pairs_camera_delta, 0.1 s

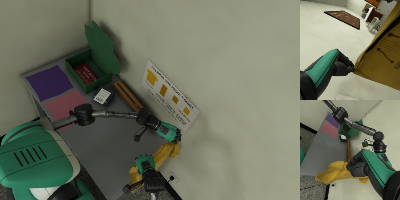R -41 310 1091, -6 44 89, -31 -86 41, 0, tips 20 50 121, 15 61 126, 3 52 124, -13 50 122, -28 51 110. L 125 204 1201, 47 40 79, -71 -35 61, 0, tips 15 -41 126, 21 -54 127, 2 -51 126, -13 -47 121, -27 -49 109. Base. Camera 1534, 19 -53 -82

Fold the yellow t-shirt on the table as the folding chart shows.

R: position x=+12 y=+25 z=+5 rotation rx=-0.2 ry=+0.1 rz=+0.0 thumb thumb_x=-1 thumb_y=+20 thumb_z=-12 index index_x=+4 index_y=-23 index_z=-9 middle middle_x=+1 middle_y=-5 middle_z=-2 ring ring_x=+0 ring_y=+0 ring_z=+0 little little_x=+0 little_y=+0 little_z=+0 | L: position x=+12 y=+24 z=+7 rotation rx=-1.1 ry=+2.1 rz=-0.3 thumb thumb_x=+4 thumb_y=-38 thumb_z=-19 index index_x=-2 index_y=+23 index_z=-10 middle middle_x=+2 middle_y=+11 middle_z=-5 ring ring_x=+0 ring_y=+0 ring_z=+0 little little_x=+0 little_y=-1 little_z=+0 | base forward=+0 left=+0 turn_left=+0.0
